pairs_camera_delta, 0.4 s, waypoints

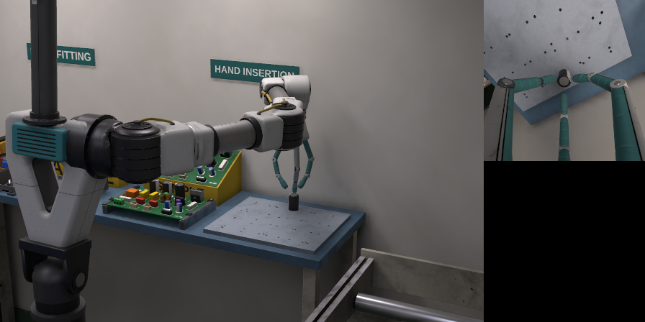R 151 74 2162, -1 95 30, -6 -30 95, 36, tips 0 -24 199, 21 12 199, -21 12 199. Base. Camera 1604, 0 -95 -30

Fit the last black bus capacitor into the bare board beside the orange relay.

position x=+3 y=+31 z=+11 rotation rx=+0.1 ry=+0.9 rz=+0.1 grip=+1 thumb thumb_x=+0 thumb_y=+1 thumb_z=+0 index index_x=-1 index_y=+0 index_z=+0 middle middle_x=+0 middle_y=+0 middle_z=+0 | base forward=+0 left=+0 turn_left=+0.0
